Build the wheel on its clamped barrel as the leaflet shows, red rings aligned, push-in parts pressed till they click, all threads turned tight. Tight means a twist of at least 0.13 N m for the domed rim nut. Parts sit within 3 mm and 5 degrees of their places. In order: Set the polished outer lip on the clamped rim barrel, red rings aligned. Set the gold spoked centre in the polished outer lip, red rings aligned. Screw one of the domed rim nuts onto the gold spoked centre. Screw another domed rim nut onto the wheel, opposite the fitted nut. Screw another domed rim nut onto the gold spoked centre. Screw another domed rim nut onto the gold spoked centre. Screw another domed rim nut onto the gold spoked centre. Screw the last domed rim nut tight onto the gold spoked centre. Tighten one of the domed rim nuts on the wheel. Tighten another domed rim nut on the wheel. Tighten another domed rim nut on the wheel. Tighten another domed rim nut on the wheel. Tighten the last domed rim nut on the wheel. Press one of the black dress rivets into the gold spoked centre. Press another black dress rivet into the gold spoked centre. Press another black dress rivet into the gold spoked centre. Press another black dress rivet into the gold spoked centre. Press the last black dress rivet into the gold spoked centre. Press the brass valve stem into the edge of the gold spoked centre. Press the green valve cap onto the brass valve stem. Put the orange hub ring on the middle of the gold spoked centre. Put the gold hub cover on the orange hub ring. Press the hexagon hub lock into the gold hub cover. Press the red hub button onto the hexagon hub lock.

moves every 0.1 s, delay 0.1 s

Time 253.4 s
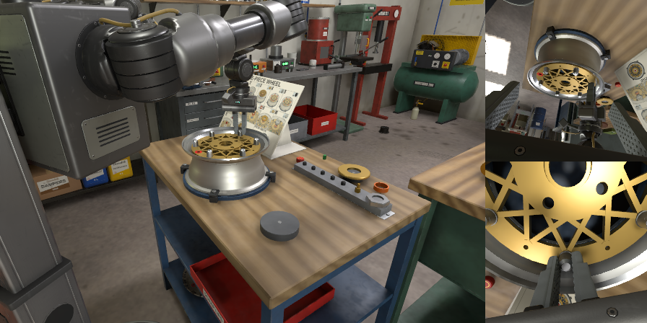C525 R496586494500600500403500524016e524496444 L433543518544577454572500569110e343492526

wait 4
R500501500
hold
hold
R500501500500514500500
R500501500500526500500e501499499
R500501499500523500500
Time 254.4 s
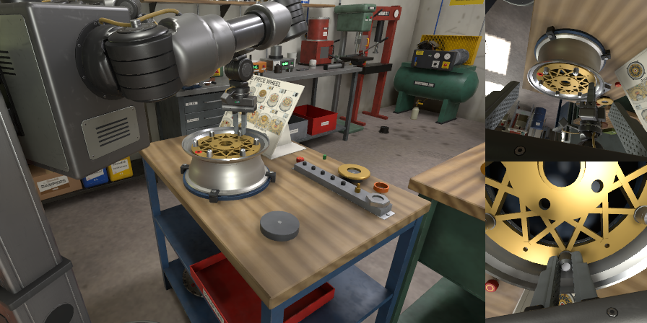C525 R496586494500600500405500532016e524497444 L433543518544577454572500569110e343492526

hold
R500501500500503500500
hold
hold
R500501500500501500510
hold
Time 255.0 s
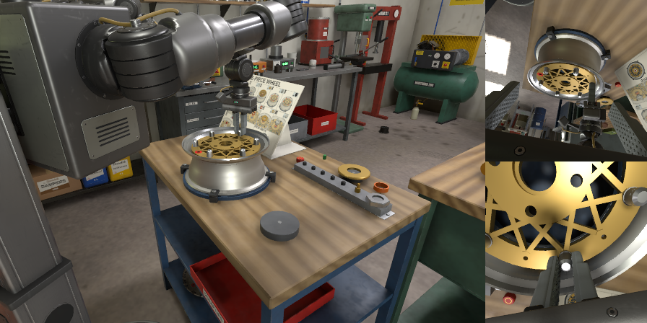C525 R496586494500600500413500550016e524496444 L433543518544577454572500569110e343492526

hold
hold
hold
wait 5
R500496499
R499490499
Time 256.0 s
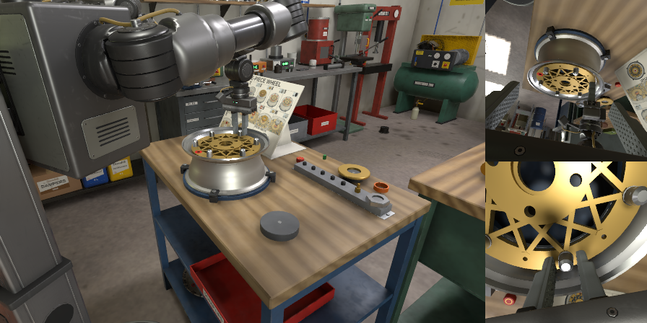C525 R496586494500600500414500551026e524496444 L433543519544577454572500569110e343492526

R500484498500496500500
R500479494500488500500e501479493
R501478489500477500500e502471489
R501481482500465500500e504470486
R501488476500454500500e507477484
